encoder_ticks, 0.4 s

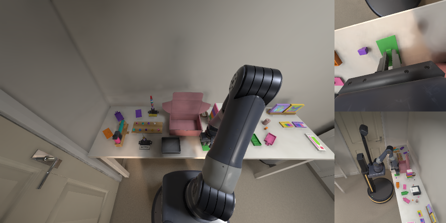R joints 20 43 115 0 21 156, 363 -112 21, 0 0 -100, -7 100 0, 13. Torso joints 529. Base. Head 0 49. Camera 19 153 752, 66 0 -75, 0 -100 0
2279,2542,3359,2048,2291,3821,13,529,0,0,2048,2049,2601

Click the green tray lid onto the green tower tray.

2343,2451,3370,2048,2371,3757,0,529,0,0,2048,2051,2602
